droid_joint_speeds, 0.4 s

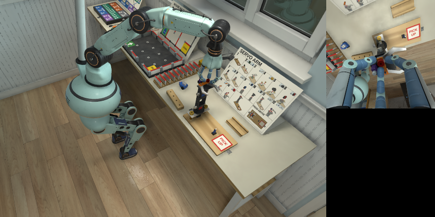R joints 53 35 49 9 90 82, 380 -464 1026, 0 0 -100, -70 -71 0, 24, tips 0 -20 146, 18 10 146, -17 10 146. Torso joints 146. Base. Camera -188 -1098 1734, 30 59 -75, 90 -44 2

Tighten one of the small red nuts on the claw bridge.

[0.00, 0.00, 0.00, 0.00, 0.00, -1.05, 0.83, 0.000, 0.000, 0.000, 0.000, 0.000, 0.000, 0.000, 0.000, 0.000, 0.000, 0.000, 0.000, 0.000]
